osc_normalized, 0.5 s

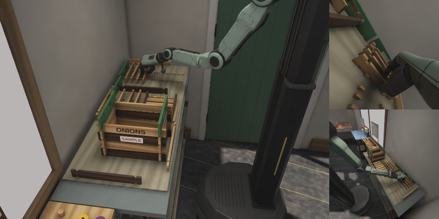R 681 -386 51, 22 -45 -87, 96 -4 26, 6, tips 19 38 149, 21 74 150, 8 53 90, -13 48 80. Base. Camera 346 1273 948, 10 -81 -58, -99 -12 -1

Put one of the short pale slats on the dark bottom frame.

[0.000, 0.000, 0.000, 0.000, 0.000, 0.000, 1.00, 0.000, 0.040, 0.000, 0.006, -0.057, 0.001, 0.000, 0.000, 0.000, 0.000, 0.000, 0.000, 0.000, 0.000, 0.000]
